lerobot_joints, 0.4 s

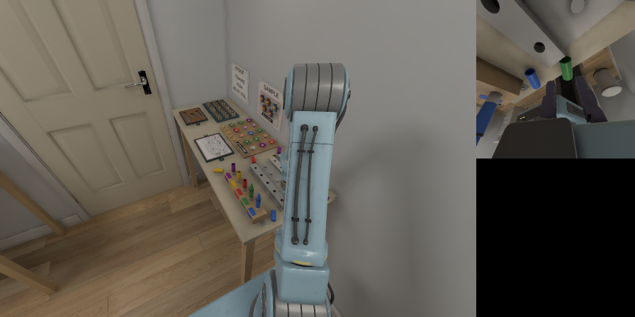R joints 31 30 -9 130 -4 35 -23, 331 -217 31, -16 8 -98, -48 -88 0, 28. Torso joints 491. Camera 15 147 663, 67 -34 -66, -45 -89 0
{"j1.pos": 30.6, "j2.pos": 30.2, "j3.pos": -8.6, "j4.pos": 130.3, "j5.pos": -4.3, "j6.pos": 35.0, "j7.pos": -22.8, "grip.pos": 40, "t1.pos": 490.8}

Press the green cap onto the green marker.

{"j1.pos": 30.9, "j2.pos": 30.8, "j3.pos": -8.4, "j4.pos": 130.7, "j5.pos": -3.5, "j6.pos": 33.4, "j7.pos": -22.4, "grip.pos": 40, "t1.pos": 490.8}
